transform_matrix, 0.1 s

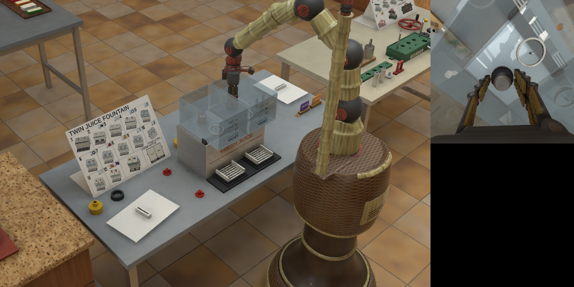R 543 133 227, 0 0 -100, -77 64 0, 60. Base. Camera -990 1608 1616, 59 -53 -61, -66 -75 1
matrix: -0.643 -0.766 0.002 0.543 -0.766 0.643 0.004 0.133 -0.005 0.001 -1.000 0.227; gripper: 0.060
base: 0.000 0.000 0.000

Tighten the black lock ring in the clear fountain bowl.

matrix: -0.454 -0.891 0.000 0.544 -0.891 0.454 0.004 0.134 -0.004 0.002 -1.000 0.227; gripper: 0.046
